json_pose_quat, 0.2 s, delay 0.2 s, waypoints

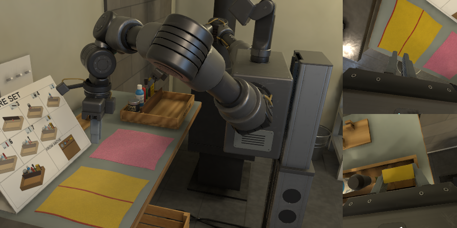R 551 -414 87, 57 -3 -82, -6 -100 0, 53. L 462 410 223, 8 2 -100, 18 -98 -1, 14. Base. Camera 111 1134 638, 19 -90 -40, -98 -22 3
{"right": {"position": [0.551, -0.414, 0.087], "rotation": [0.009, 0.953, -0.028, 0.300], "gripper": 0.053}, "left": {"position": [0.462, 0.410, 0.223], "rotation": [0.006, -0.995, -0.089, -0.041], "gripper": 0.014}, "base": [0.000, 0.000, 0.000]}

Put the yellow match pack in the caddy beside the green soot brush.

{"right": {"position": [0.550, -0.414, 0.088], "rotation": [0.009, 0.952, -0.027, 0.305], "gripper": 0.062}}
